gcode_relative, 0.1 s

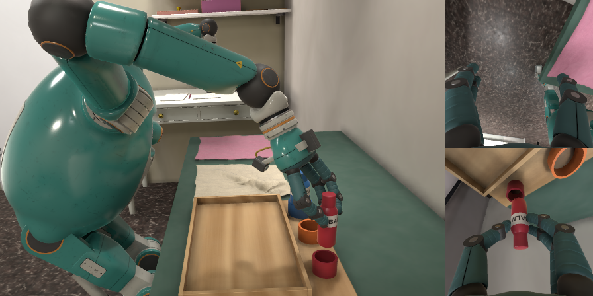R 396 -593 900, 35 -39 -85, 74 68 -1, 22, tips 0 -20 145, 12 20 146, -12 20 146. L 428 421 958, 0 0 -100, 0 -100 0, 126, tips 0 75 145, 12 -74 147, -12 -74 147. Base. Camera 119 -1075 1196, 21 93 -32, 97 -24 -4

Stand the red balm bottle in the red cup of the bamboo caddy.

T1 G91 G1 X0.2 Y-0.4 Z-1.0 A0.0 B-0.1 C-0.3 S7.7
